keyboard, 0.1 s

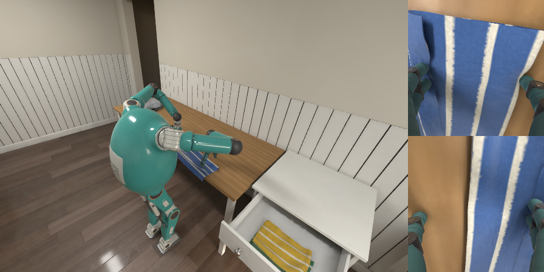R 79 851 1023, -1 100 -2, -70 -2 -71, 126, tips 0 -76 145, 12 76 146, -12 76 146. L -195 850 1285, -1 100 -2, 70 1 71, 121, tips 0 68 145, 12 -70 146, -12 -70 146. Base. Camera 1666, 2 52 85, 100 -5 0

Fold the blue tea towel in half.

R> x7 thumb 0 1 1 middle 0 -1 0 L> x24 thumb 0 -6 1 index 0 5 0 middle 0 4 0
